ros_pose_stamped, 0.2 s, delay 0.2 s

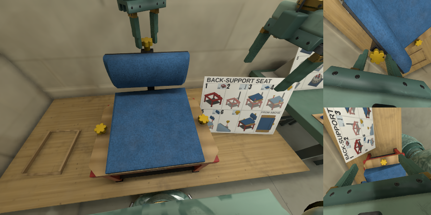R 392 -293 410, 2 1 -100, -100 -1 -2, 110. L 541 -2 435, 1 0 -100, -58 82 0, 47. Base. Camera 175 -8 568, 62 -7 -78, -11 -99 0
right_pose: {position: {x: 0.3919, y: -0.2926, z: 0.4105}, orientation: {x: -0.710, y: 0.704, z: -0.002, w: 0.010}}
right_gripper: {position: 0.1100}
left_pose: {position: {x: 0.5414, y: -0.0022, z: 0.4352}, orientation: {x: -0.303, y: 0.953, z: 0.001, w: 0.003}}
left_gripper: {position: 0.0471}
base: {forward: 0.0000, left: 0.0000, turn_left: 0.000}

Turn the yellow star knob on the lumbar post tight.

right_pose: {position: {x: 0.3921, y: -0.2927, z: 0.4102}, orientation: {x: -0.710, y: 0.704, z: -0.002, w: 0.010}}
left_pose: {position: {x: 0.5419, y: -0.0022, z: 0.4347}, orientation: {x: -0.671, y: 0.741, z: 0.000, w: 0.002}}
base: {forward: -0.0002, left: 0.0000, turn_left: 0.000}
